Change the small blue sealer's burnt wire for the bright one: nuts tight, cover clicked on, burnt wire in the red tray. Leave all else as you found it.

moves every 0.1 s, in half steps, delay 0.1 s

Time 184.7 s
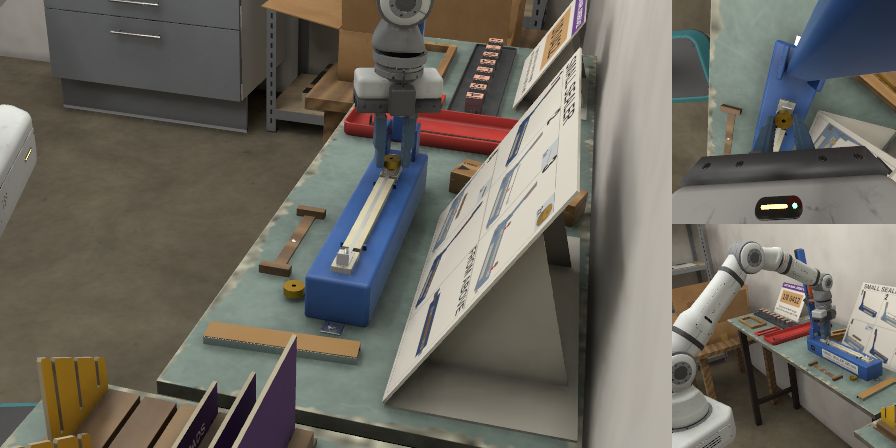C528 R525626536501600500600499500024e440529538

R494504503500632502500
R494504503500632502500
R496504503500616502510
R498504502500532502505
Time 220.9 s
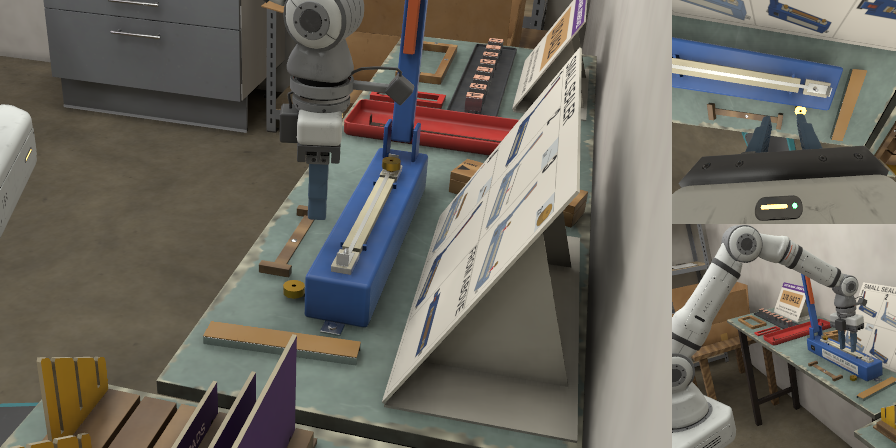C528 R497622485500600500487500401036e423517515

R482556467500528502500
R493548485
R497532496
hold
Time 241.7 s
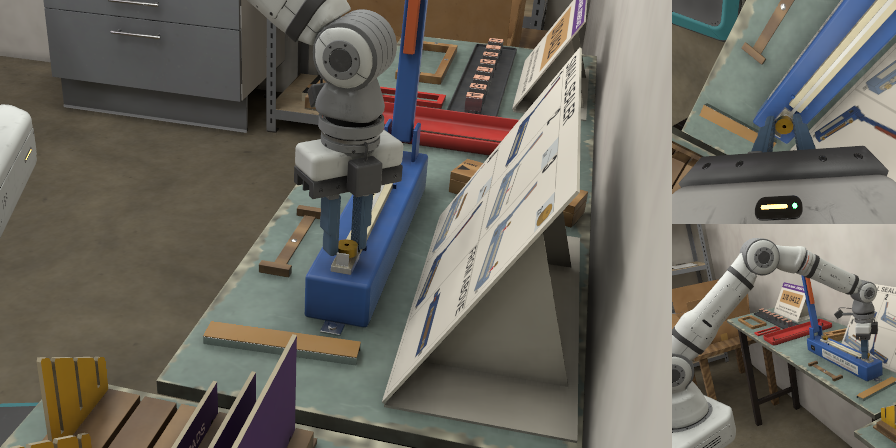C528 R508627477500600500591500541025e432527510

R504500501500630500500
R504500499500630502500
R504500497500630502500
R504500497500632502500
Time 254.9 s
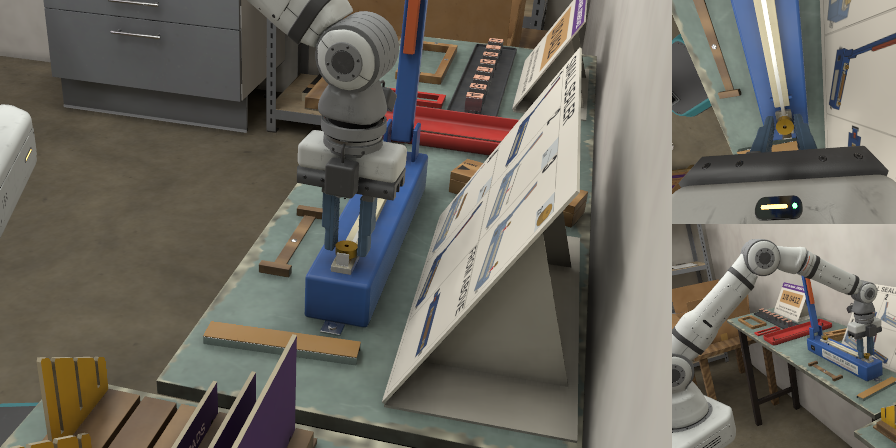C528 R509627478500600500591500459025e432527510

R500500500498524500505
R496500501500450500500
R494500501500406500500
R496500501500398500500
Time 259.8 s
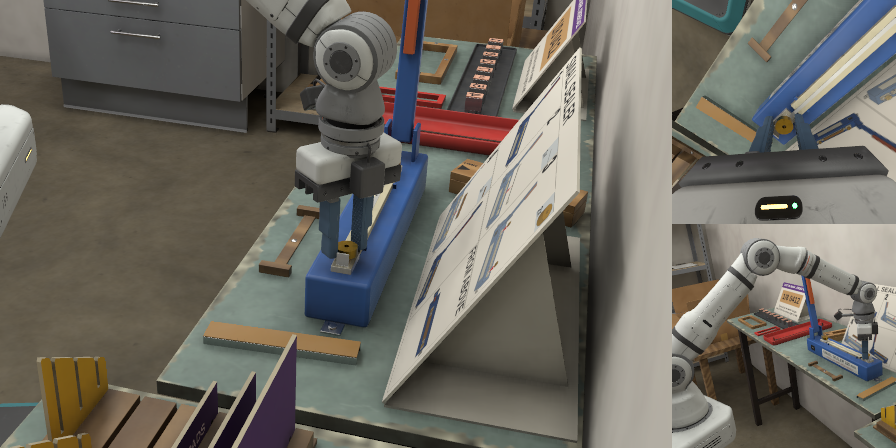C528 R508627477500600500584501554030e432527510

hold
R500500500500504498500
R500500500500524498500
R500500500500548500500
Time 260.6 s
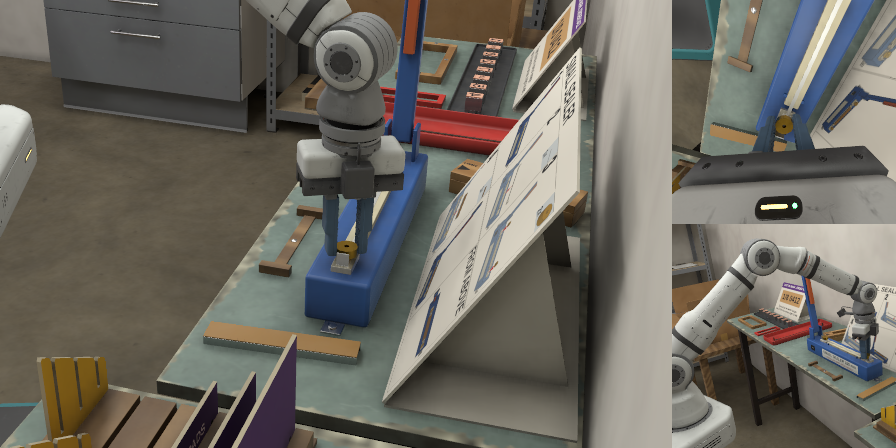C528 R508627477500600500599500516024e432527510

R500500500500534500500
R500500500500524500500
R500500500500514500500
hold
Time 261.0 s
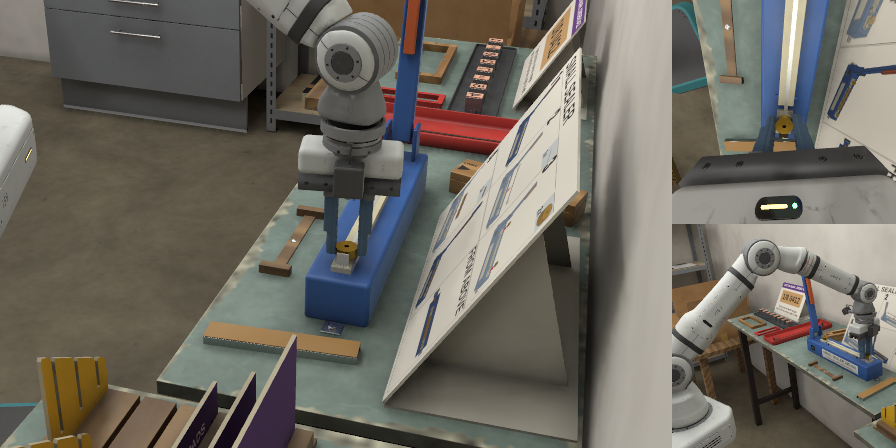C528 R508627477500600500599500488024e432527510

hold
R498500500500508500500
R500500500500518500500
R500500500500538500500
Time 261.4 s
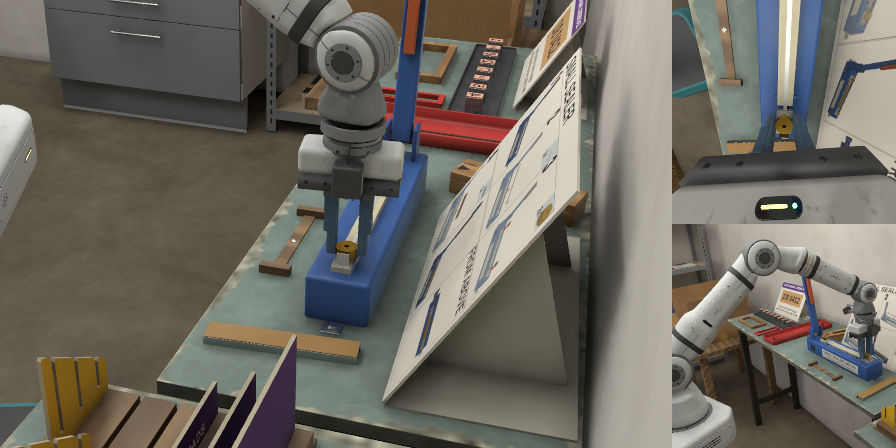C528 R509627477500600500599500484024e432527510

R500500500500556500500
R500500500500558500500
R500500500500548502500
R500500500500534502500
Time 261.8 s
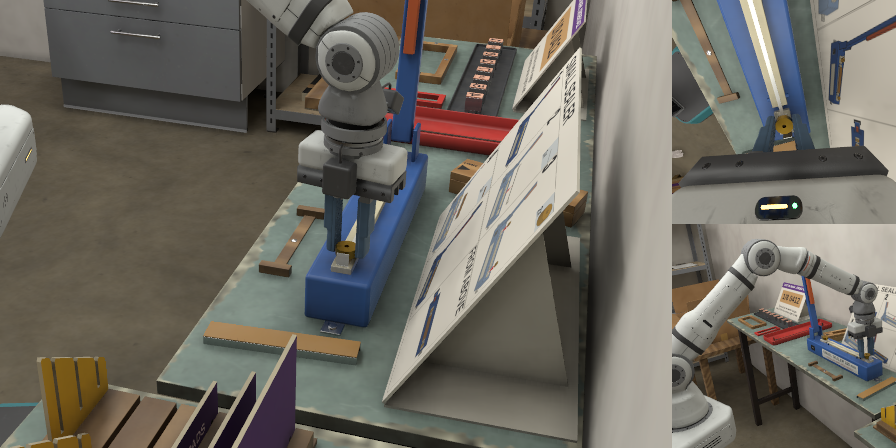C528 R509627477500600500590500456024e432527510

R500500500500526500500
hold
R498500500500508500500
hold
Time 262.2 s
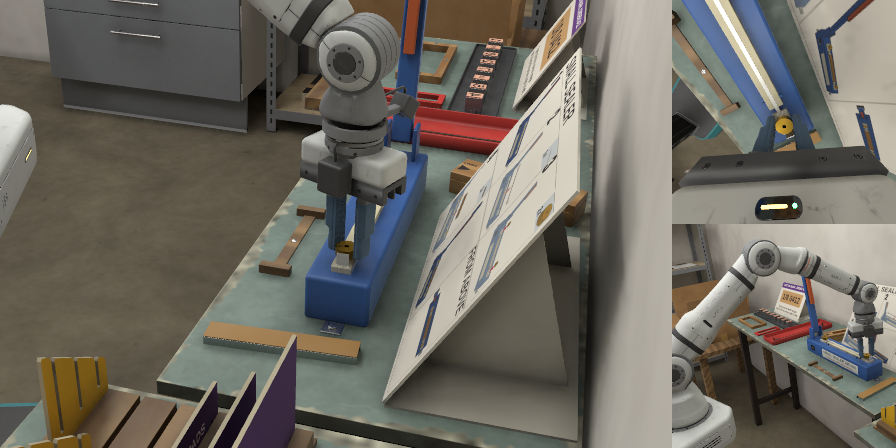C528 R509627477500600500580500440024e432528510

hold
R498500500500502500510
hold
hold
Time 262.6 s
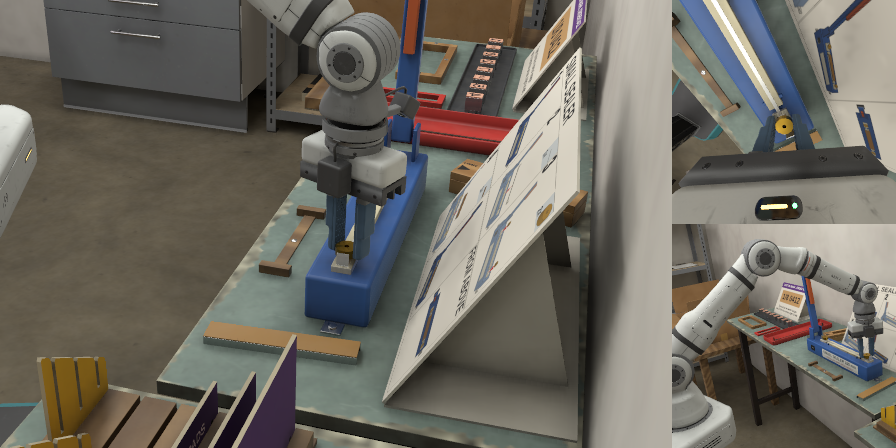C528 R509627477500600500580500440030e432528510

hold
R500496500
R500478502
R503462508500498500500
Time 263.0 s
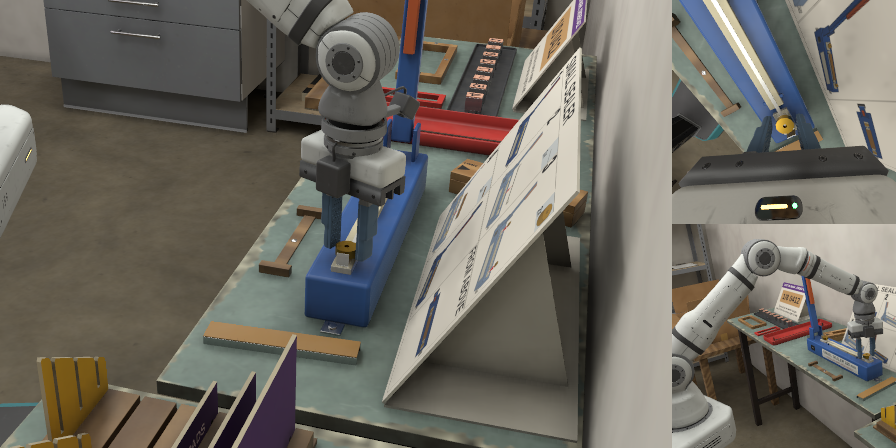C528 R509627477500600500579500439034e432527510

R510460533500494500500
R515470562500488500500
R525484595500482500500
R530492614500480500500
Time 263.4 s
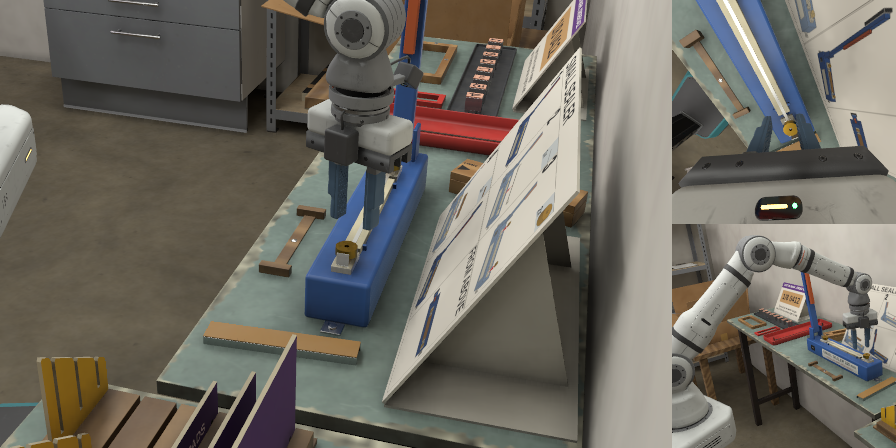C528 R511620485500600500583500444034e431525514

R534498624500478500500
R532500624500478500500
R532500622502476500500
R531500620502478500500
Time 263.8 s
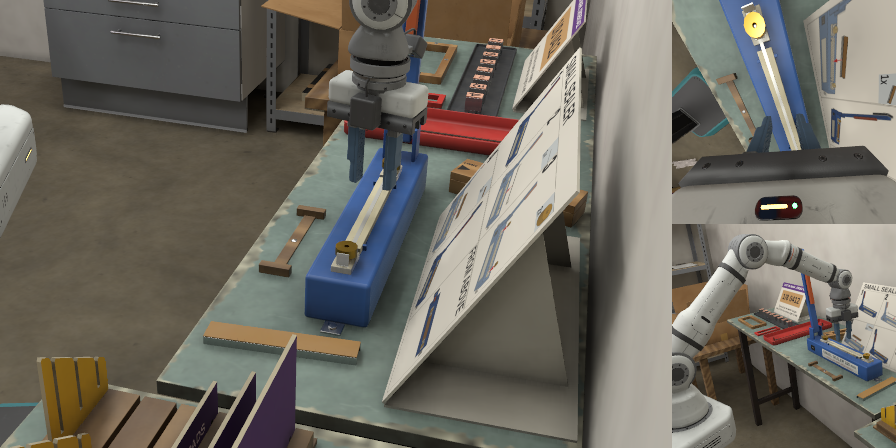C528 R518620513500600500591500459034e434524528

R529502609502480500500
R525506595500482500500
R519514574500486500500
R514520556500490500500
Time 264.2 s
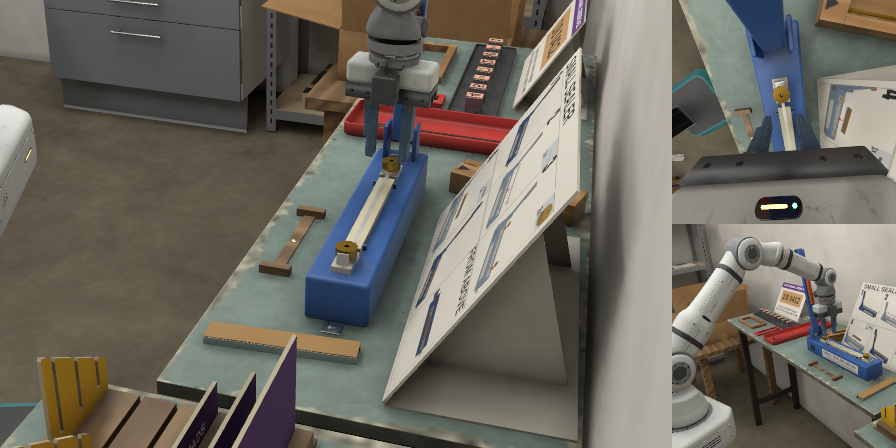C528 R523620531500600500595500470034e437526535

R508528531
R504532511
R500526500
R500512498502500500466
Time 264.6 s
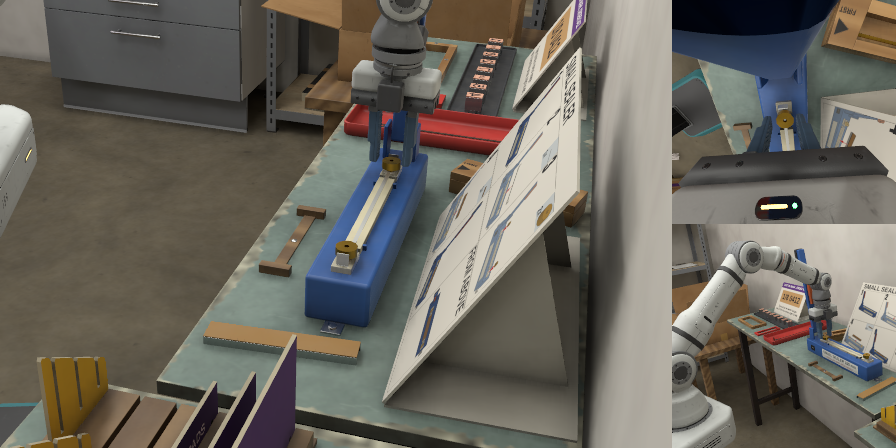C528 R524626537500600500596500473034e440529539

hold
hold
hold
R498500500
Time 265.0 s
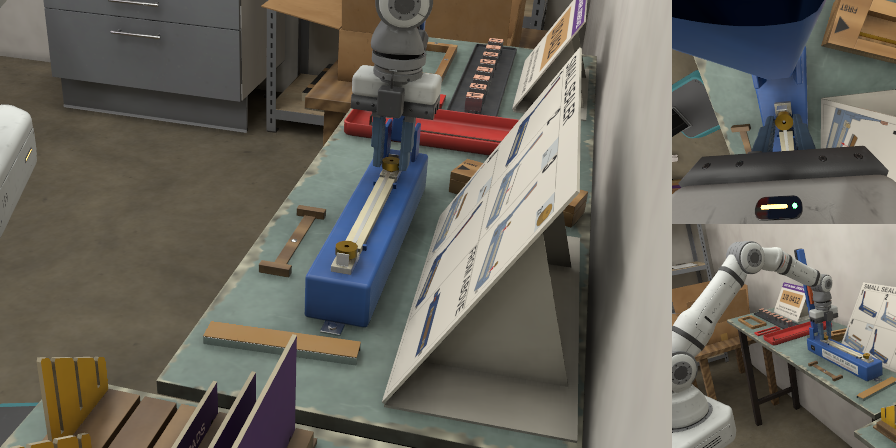C528 R525627536500600500596500473024e440529538

hold
hold
hold
R496500501498522500500
R496500501498544502500
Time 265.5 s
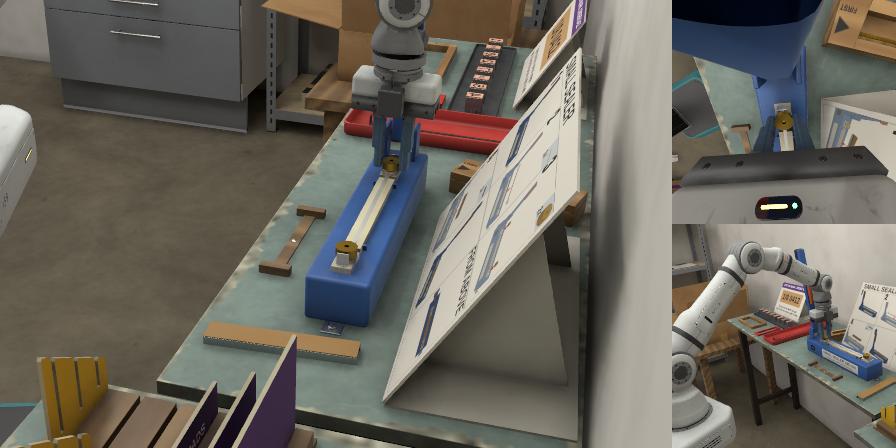C528 R524627536500600500596500472024e440529538

R496500501500550502500
R496500501500540502500
R496500501500530500500
R496500501500522500500
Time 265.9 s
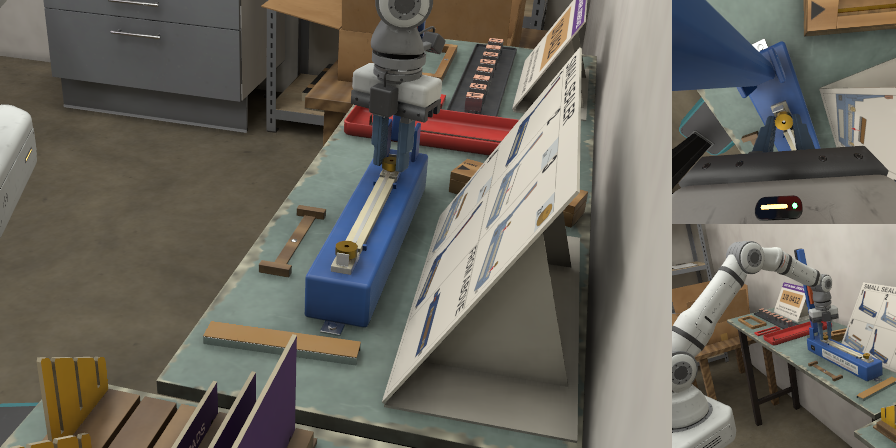C528 R524627536500600500583500444024e440529538

R496500501500514502500
R496500501500508502500
hold
hold
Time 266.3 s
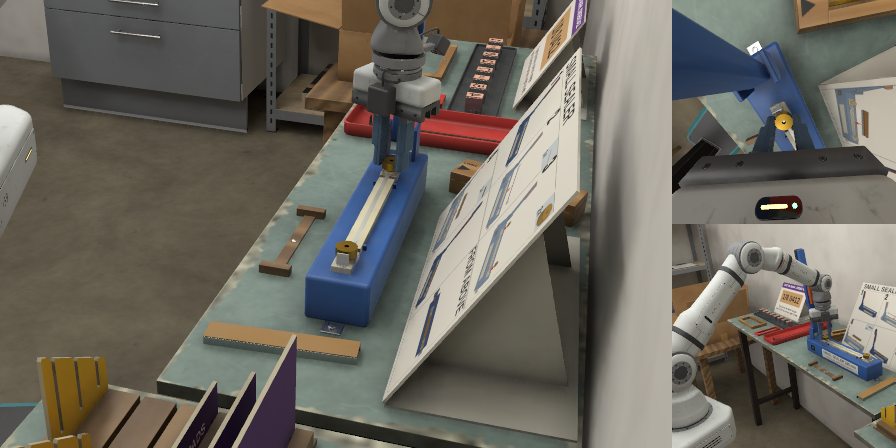C528 R524627536500600500580500440024e440529538

R498498500500500500500
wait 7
R500498500500500500510
R500498500500500500509
hold
hold
R498500500500500500515
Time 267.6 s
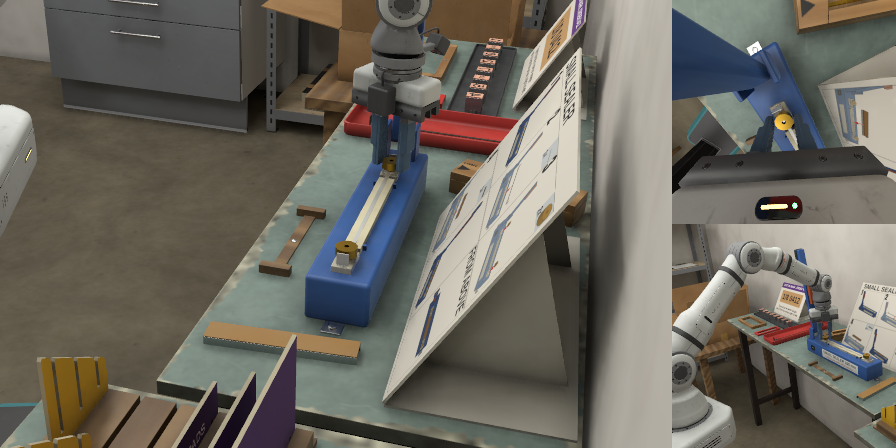C528 R524627536501600500580499440033e440529538

R498488500500502500500
R496466499500504502500
R491454481500510500500
R482460454500518500500
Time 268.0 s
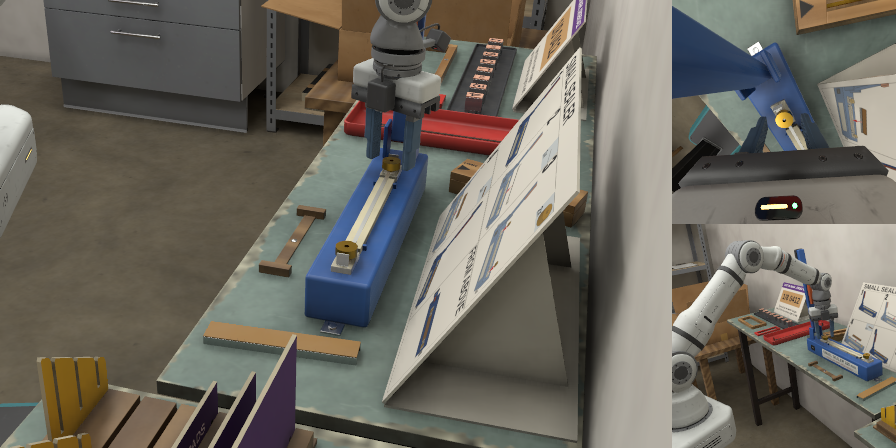C528 R524624536500600500579500439048e439528538

R468476422500528500500
R458488400500538500500
R451498385500544500500
R450500377500548500500
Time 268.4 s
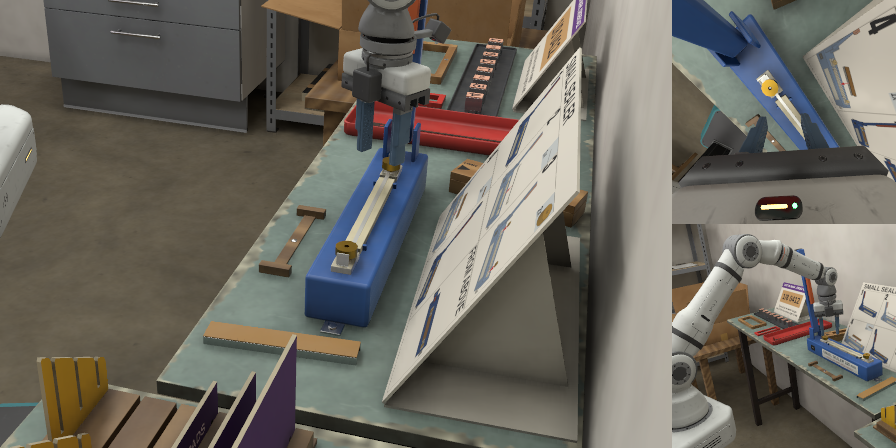C528 R519619523500600500567500426048e434523532

R452502376500548502500
R450502377500546502500
R450504377500546500500
R450504377498546500500
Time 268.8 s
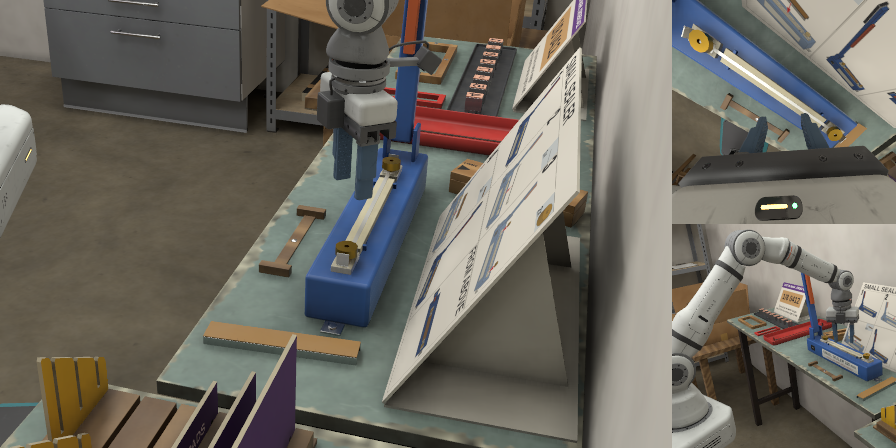C528 R509619499500600501540501408048e429520521

R450502377498548500500
R450502379498548500500
R451508383500546500500
R455518392500542500500
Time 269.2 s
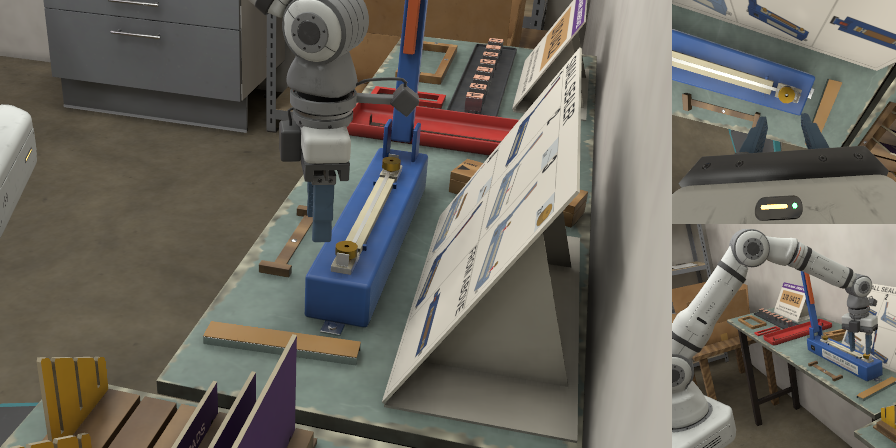C528 R499620474500600500508500400048e424520510

R465536415500532502500
R478554445498520502500
R489558473498510500500
R496548490
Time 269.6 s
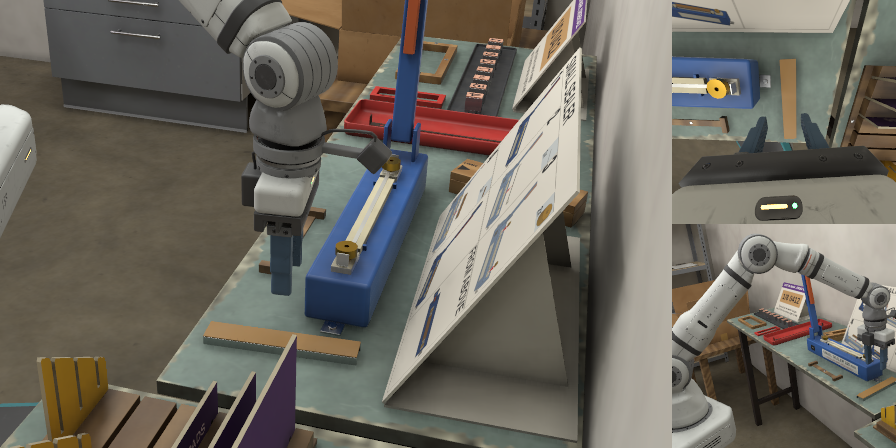C528 R492626456500600501485501401048e423524500

R498528498
R500512500
hold
R500500500
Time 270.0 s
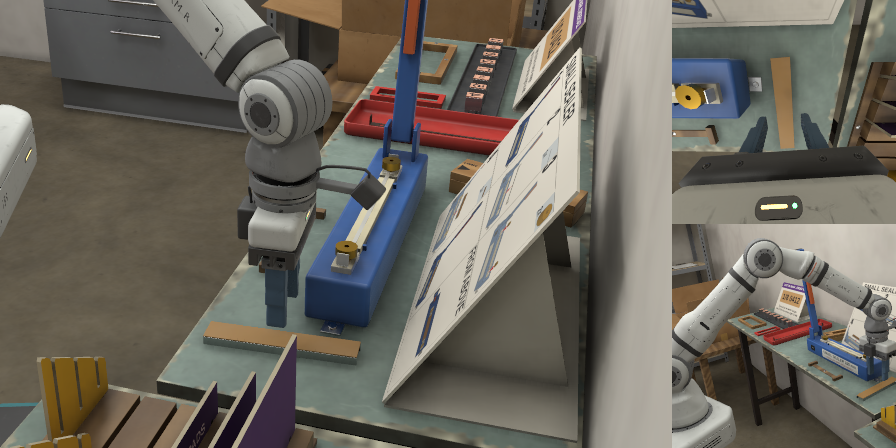C528 R491633455500600500483500401048e425527499

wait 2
R500502500500500500491
R500524500500502500500
R500546498
R500556498
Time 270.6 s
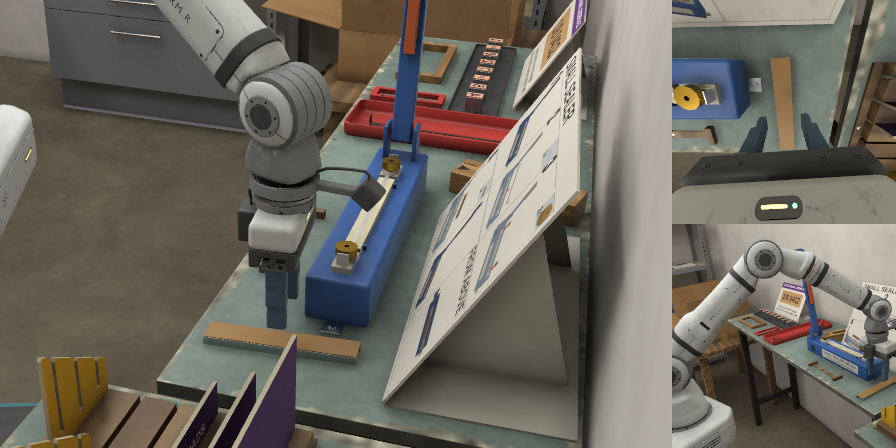C528 R491636455500600500482500402040e426529498

R500546500
R500530500
R500514500
R500504500
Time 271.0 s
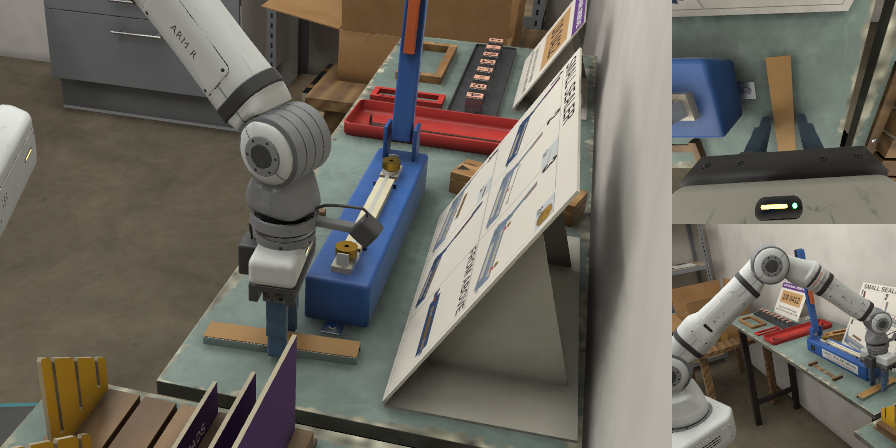C528 R491644455500600500482500402039e428532496

hold
hold
R500500500500500500461
hold
hold
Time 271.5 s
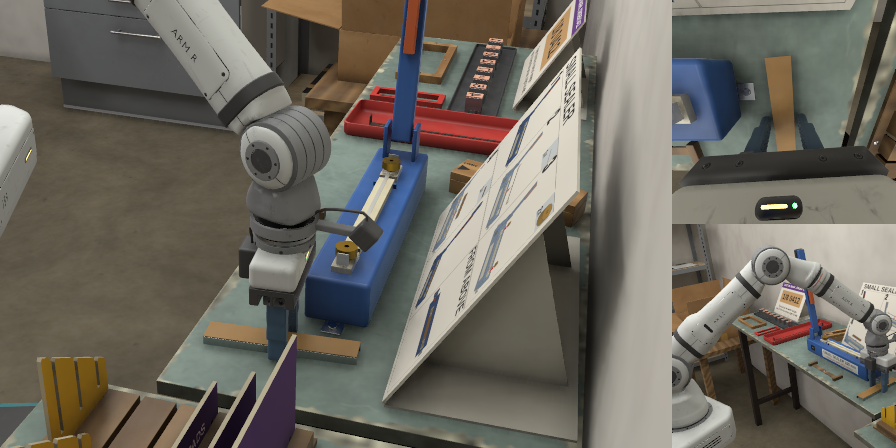C528 R491645455500600500482500402038e428532496

hold
hold
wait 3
R500468500
R500434500
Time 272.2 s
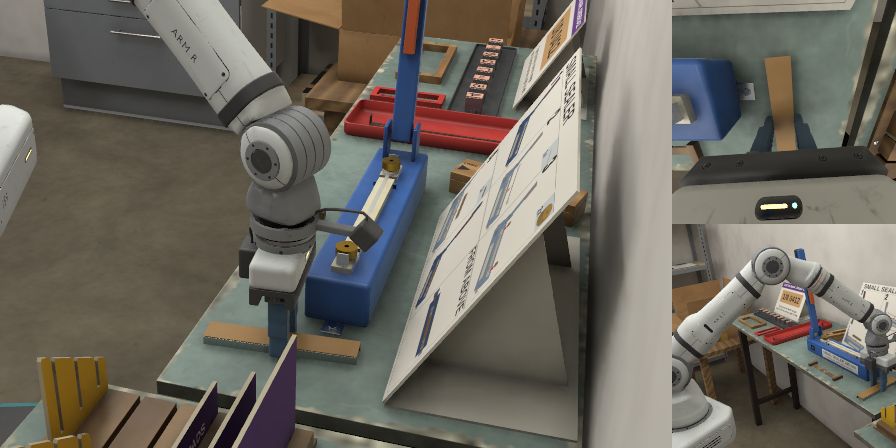C528 R491645455500600500482500402028e428532496

R503398504500496500500
R507390515500488500500
R521402541500466500500
R535428571500442500500
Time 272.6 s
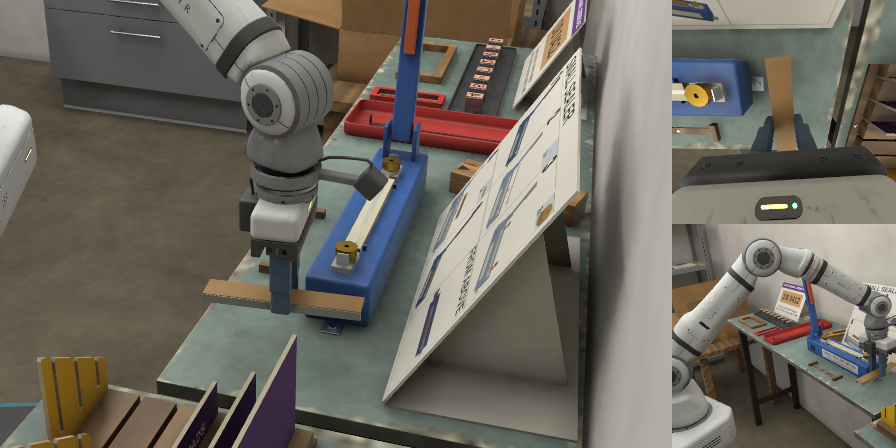C528 R492628456500600500485500401028e424525500

R548462599500418500500
R557484614500406500500
R560496623502400500500
R560496623502398500500
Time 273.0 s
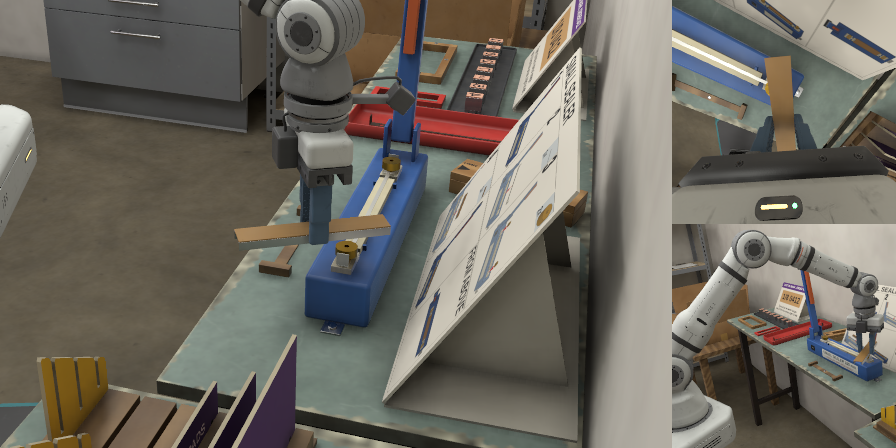C528 R502618477500600499543499410028e426520513

R558498620502400500500
R554502610500408500500
R544516590500424500500
R534530567502444500500
